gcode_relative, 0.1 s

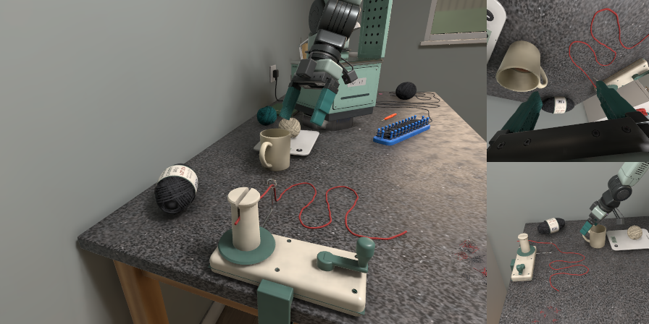R 349 347 907, 49 15 -86, -16 98 7, 94. Camera 682 865 1069, -31 -86 -41, -93 37 -5

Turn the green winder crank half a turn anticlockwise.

G91 G1 X5.1 Y23.2 Z-1.3 A0.6 B-1.9 C2.7 S94.0
